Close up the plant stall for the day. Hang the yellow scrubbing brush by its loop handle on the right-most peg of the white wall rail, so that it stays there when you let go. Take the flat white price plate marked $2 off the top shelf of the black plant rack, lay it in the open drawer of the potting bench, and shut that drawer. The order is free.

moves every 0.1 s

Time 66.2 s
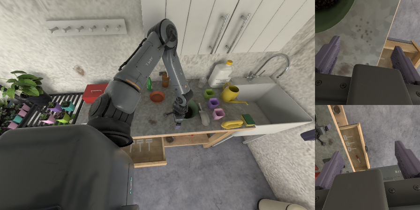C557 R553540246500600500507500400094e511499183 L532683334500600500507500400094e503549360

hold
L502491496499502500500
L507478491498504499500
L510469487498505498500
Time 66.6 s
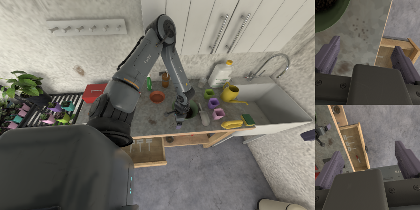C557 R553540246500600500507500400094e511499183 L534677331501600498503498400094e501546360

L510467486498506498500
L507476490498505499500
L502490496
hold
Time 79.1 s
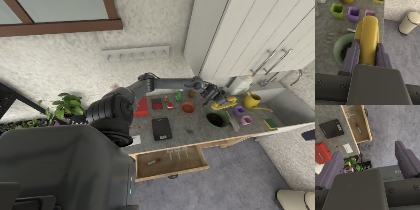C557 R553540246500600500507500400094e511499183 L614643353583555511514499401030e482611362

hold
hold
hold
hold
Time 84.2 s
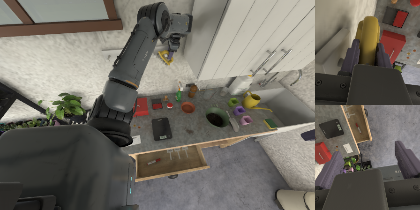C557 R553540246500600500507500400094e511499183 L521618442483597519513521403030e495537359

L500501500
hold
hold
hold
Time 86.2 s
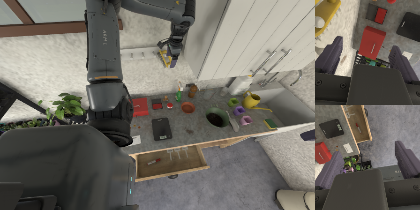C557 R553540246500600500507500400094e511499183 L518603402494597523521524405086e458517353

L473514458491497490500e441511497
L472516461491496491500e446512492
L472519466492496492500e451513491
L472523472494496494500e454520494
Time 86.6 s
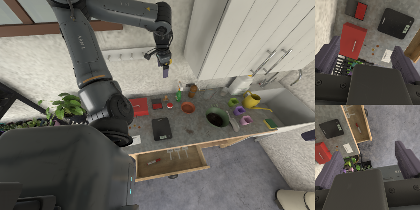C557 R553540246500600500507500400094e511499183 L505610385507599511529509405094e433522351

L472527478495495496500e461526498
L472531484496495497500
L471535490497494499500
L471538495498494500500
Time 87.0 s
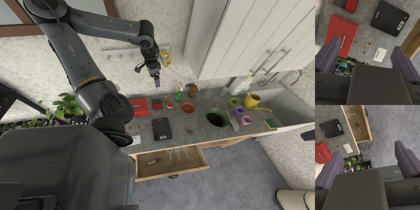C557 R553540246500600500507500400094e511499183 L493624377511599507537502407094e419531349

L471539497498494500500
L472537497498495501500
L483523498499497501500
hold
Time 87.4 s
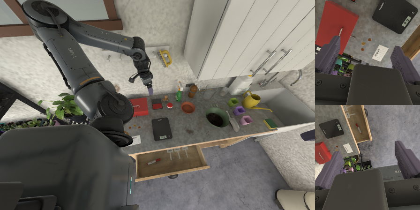C557 R553540246500600500507500400094e511499183 L482638376510599505543500410094e414535347

hold
hold
L500500500
B497499503
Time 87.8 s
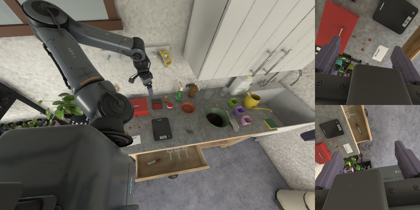C557 R553540246500600500507500400094e511499183 L482638376510599505543500410094e414535347

B491498509
B483497516
B476496522
B469495527
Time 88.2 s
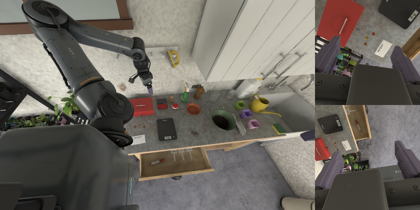C557 R553540246500600500507500400094e512499183 L482638376510599505543500410094e417535348

B463494533
B458492539
B453491544
B448490548
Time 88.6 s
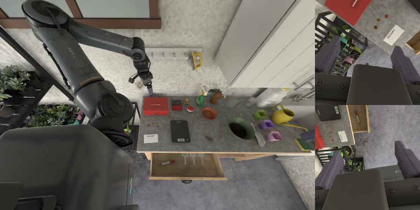C557 R553540246500600500507500400094e513499183 L482638376510599505543500410094e419535349

B443489552
B439488555
B436487558
B434486561
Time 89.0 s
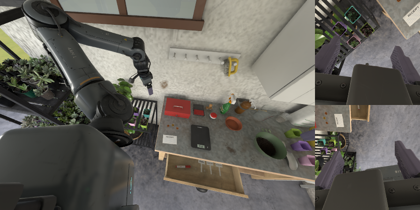C556 R553540246500600500507500400094e513499183 L482638376510599505543500410094e421535349

B433485562
B431485563
B431485564
B431486564
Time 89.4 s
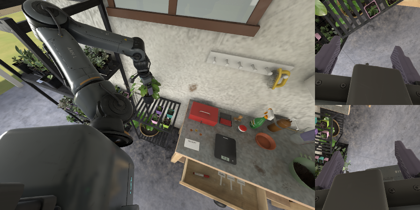C556 R553540246500600500507500400094e513499183 L482638376510599505543500410094e421535349

B432486563
B434486561
B436486559
B439487556
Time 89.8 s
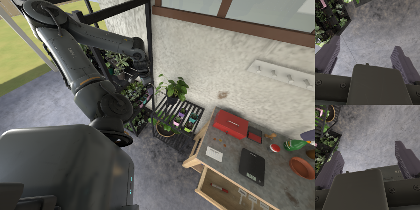C557 R553540246500600500507500400094e513499183 L482638376510599505543500410094e420535349

B442489553
B446490549
B451491545
B457491540
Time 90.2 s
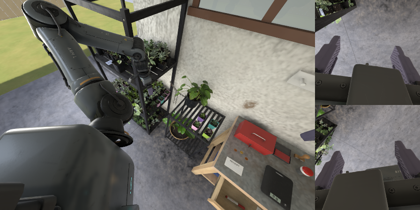C557 R553540246500600500507500400094e512499183 L482638376510599505543500410094e418535349

B462493535
B468494529
B474496524
B481497518
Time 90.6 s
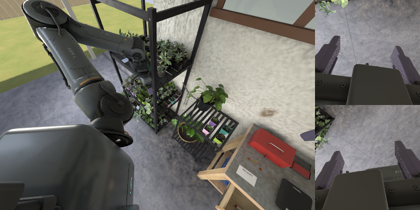C557 R553540246500600500507500400094e511499183 L482639376510599505543500410094e416535348

B488498511
B495499505
B498503502
B498511502
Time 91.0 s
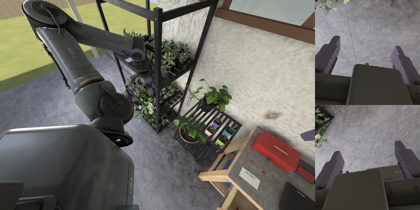C557 R553540246500600500507500400094e511499183 L482639376510599505543500410094e414535347

B495520504
B493528507
B491535509
B489543511
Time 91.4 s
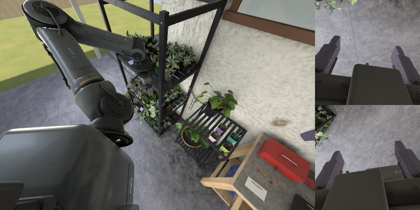C557 R553540246500600500507500400094e511499181 L482639376510599505543500410094e415535345

B487549512
B485555513
B485559515
B484562516
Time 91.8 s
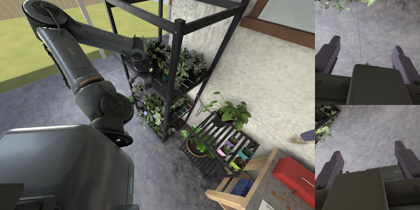C557 R553540246500600500507500400094e511499180 L482638376510599505543500410094e416535344

B483564516
B483566516
B483566516
B483565516
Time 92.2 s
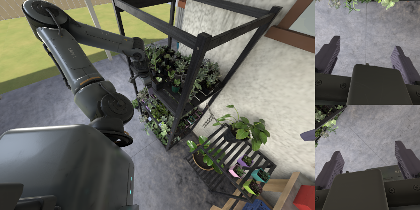C556 R553540246500600500507500400094e512499179 L482638376510599505543500410094e416535344

B484562516
B485559515
B486555514
B487550512
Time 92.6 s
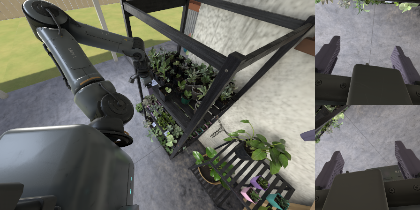C556 R553540246500600500507500400094e511499180 L482638376510599505543500410094e416535345

B489543510
B491536509
B493528507
B495520505
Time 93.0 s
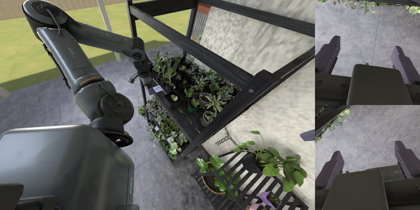C556 R553540246500600500507500400094e511499182 L482638376510599505543500410094e415535346

B497512503
hold
hold
hold
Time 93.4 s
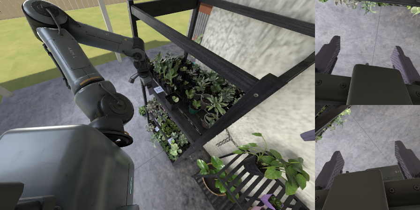C557 R553540246500600500507500400094e511499184 L482639376510599505543500410094e414535348

hold
hold
L487514510502497497500
L476526520503494494500
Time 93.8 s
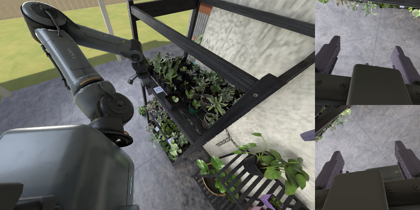C557 R553540246500600500507500400094e511499183 L478643379513599507546500411094e413535347

L482526523502494495500
L499520523502496498500
L517515524501498500500
L529512525499499502500
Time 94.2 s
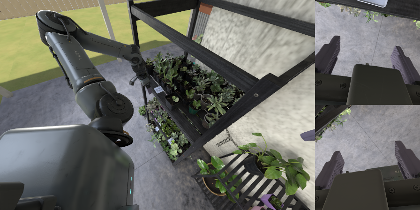C557 R553540246500600500507500400094e511499183 L481651390515598509551500414094e414541351

L535509524498499503500
L535507521499500503500
L522504512
L507501504500500500500
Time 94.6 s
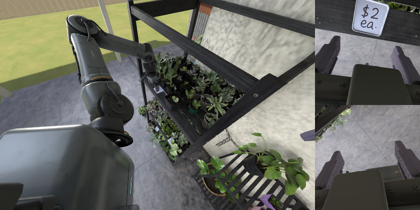C557 R553540246500600500507500400094e511499183 L492654397512599507551500414094e427547362

hold
hold
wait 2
L499499500
hold
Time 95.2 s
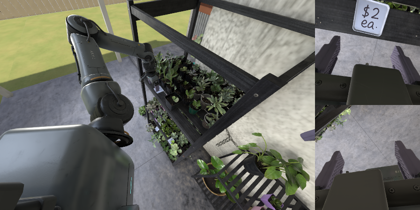C557 R553540246500600500507500400094e511499183 L492653397512599507551500414094e427547362

L499500500
hold
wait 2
L508509504499501502500
L516518509498503503500
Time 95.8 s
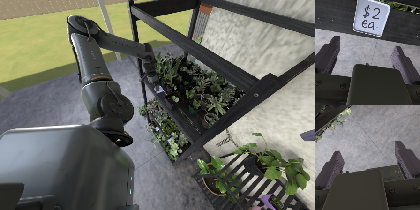C557 R553540246500600500507500400094e511499183 L493655398511599506550500414094e429548363

L518520509499503503500
L513519507499502503500
L510518505499502501500
L505516503
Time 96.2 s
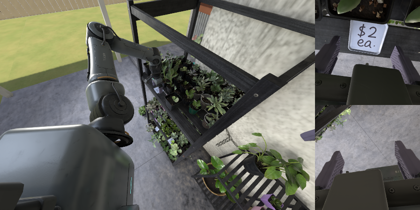C557 R553540246500600500507500400094e511499183 L500664401508600504547500412094e439554368

L501514501
L500511500500500501470
L501507500
hold
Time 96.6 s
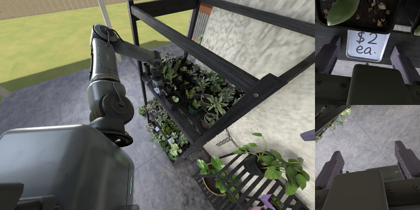C557 R553540246500600500507500400094e511499183 L500668401507600504547500411094e441556370

hold
hold
hold
hold
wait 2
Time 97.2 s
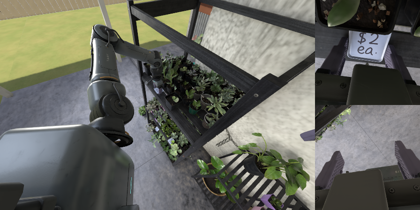C557 R553540246500600500507500400094e511499183 L500668401507600503547500412069e441556370

L498488499501500499500
L495476497
L486474493e478486489
L477481486500500499500
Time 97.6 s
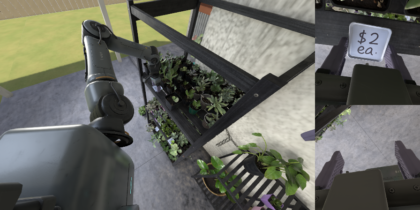C557 R553540246500600500507500400094e511499183 L496659399508600505547500412069e435552367

L467487479
L459491475
L455493473
L459494473
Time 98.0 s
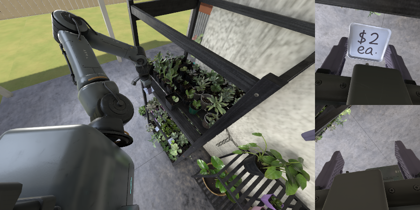C557 R553540246500600500507500400094e511499183 L478655388509599505547500412069e421542356

L480497483499499500500
L502501494
L508502499500499501500
L503501500
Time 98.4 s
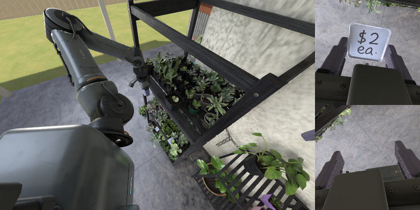C557 R553540246500600500507500400094e511499183 L476655385508600505548500412069e418541354

hold
hold
B500499500
B501497500
B501493501
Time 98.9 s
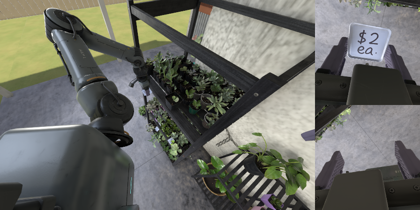C557 R553540246500600500507500400094e511499183 L476655385508600505548500412069e418541354

B502487502
B503481503
B505476504
B506472504
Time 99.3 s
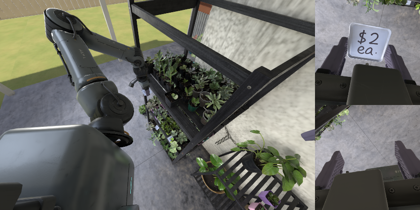C557 R553540246500600500507500400094e511499183 L476655385508600505548500412069e418541354

B506467505
B507462506
B508458507
B509454507
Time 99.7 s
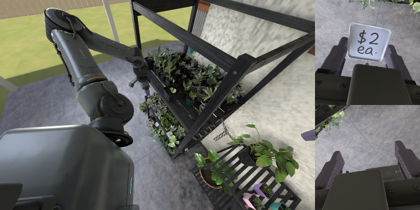C557 R553540246500600500507500400094e511499183 L476655385508600505548500412069e418541354

B509450507
B510446508
B511443509
B512440510
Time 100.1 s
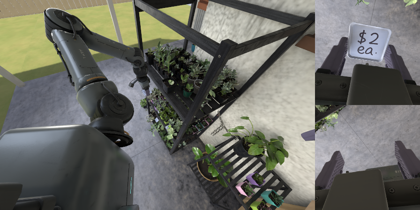C557 R553540246500600500507500400094e511499183 L476655385508600505548500412069e418541354

B512437510
B512434510
B513433510
B513432510
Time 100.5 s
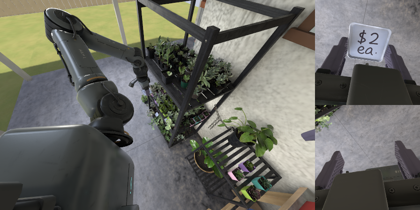C557 R553540246500600500507500400094e511499183 L476655385508600505548500412069e418541354

B514430511
B514429511
B514428511
B513428511
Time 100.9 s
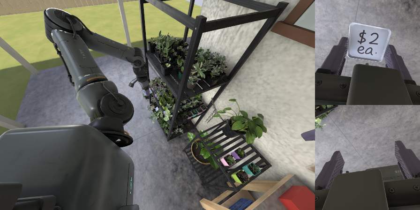C557 R553540246500600500507500400094e511499183 L476655385508600505548500412069e418541354

B513429511
B514430511
B514431511
B513433510
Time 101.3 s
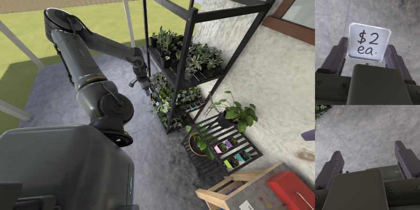C557 R553540246500600500507500400094e511499183 L476655385508600505548500412069e418541354

B512434510
B512436510
B512439509
B511442509
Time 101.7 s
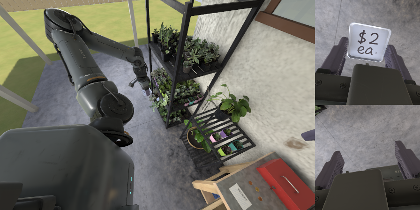C557 R553540246500600500507500400094e511499183 L476655385508600505548500412069e418541354

B510446509
B510449508
B509453507
B508457506
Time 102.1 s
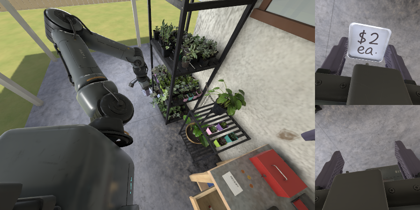C557 R553540246500600500507500400094e511499183 L476655385508600505548500412069e418541354

B507461506
B506466505
B506471505
B505476504
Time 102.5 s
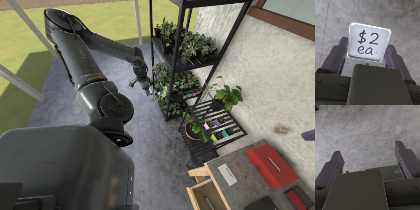C557 R553540246500600500507500400094e511499183 L476655385508600505548500412069e418541354

B504480503
B502486502
B501491501
hold
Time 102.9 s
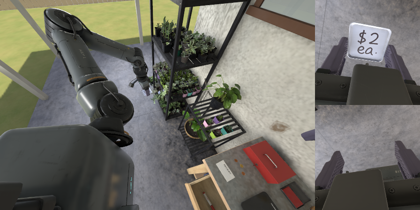C557 R553540246500600500507500400094e511499183 L476655385508600505548500412069e418541354

B502496495
B506490486
B511480475
B516471465
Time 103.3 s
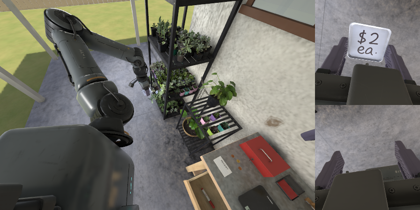C556 R553540246500600500507500400094e511499183 L476655385508600505548500412069e418541354

B519464456
B522458447
B525452440
B527447434
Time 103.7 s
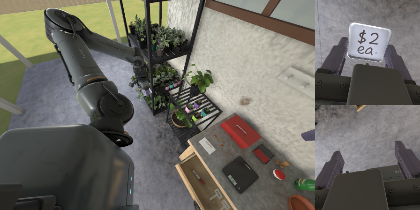C556 R553540246500600500507500400094e511499183 L476655385508600505548500412069e418541354

B528443429
B529441426
B529440426
B529440426
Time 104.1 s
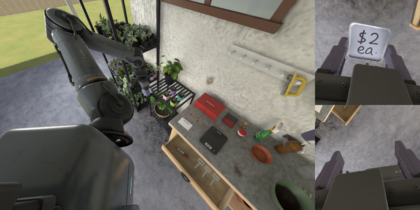C556 R553540246500600500507500400094e511499183 L476655385508600505548500412069e418541354

B529441427
B528444430
B525449435
B523454442
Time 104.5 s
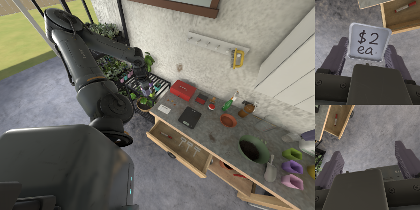C557 R553540246500600500507500400094e511499183 L476655385508600505548500412069e418541354

B521460450
L500500500500500499500 B518467458
B513475467
B509483478
